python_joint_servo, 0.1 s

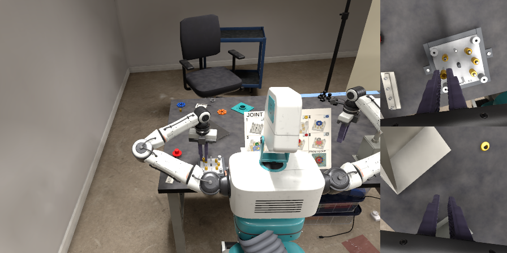R joints 121 72 -94 96 103 -114 -18, 400 -431 103, 0 0 -100, 69 -72 0, 18. L joints 128 66 -96 127 120 -103 56, 308 266 80, 0 0 -100, -13 -99 0, 13. Torso joints 210. Base. Camera -707 252 990, 82 6 -57, 3 -100 -6
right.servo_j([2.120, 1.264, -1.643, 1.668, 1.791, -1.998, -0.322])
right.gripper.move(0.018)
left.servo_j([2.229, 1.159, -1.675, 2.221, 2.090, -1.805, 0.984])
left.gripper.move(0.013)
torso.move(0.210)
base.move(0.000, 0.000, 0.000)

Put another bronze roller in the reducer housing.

left.servo_j([2.203, 1.173, -1.685, 2.248, 2.059, -1.781, 0.987])
left.gripper.move(0.000)
